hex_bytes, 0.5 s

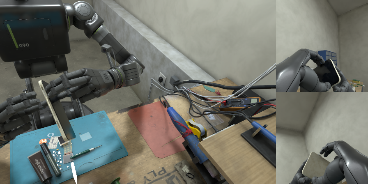R -203 313 292, 86 -30 41, 3 -77 -63, 66, tips 15 7 125, 24 87 126, 6 87 125, -10 40 66, -21 39 59. L -163 298 311, -84 31 -45, -5 78 62, 54, tips 13 -13 125, 24 -81 126, 6 -84 126, -10 -43 56, -22 -41 51. Camera 568, 7 66 75, 99 -11 0

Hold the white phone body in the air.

7F580C8788008008004FD800800800800800800800800800800800800800800800800800801800800800971800800800800800800800800800800800800800800800
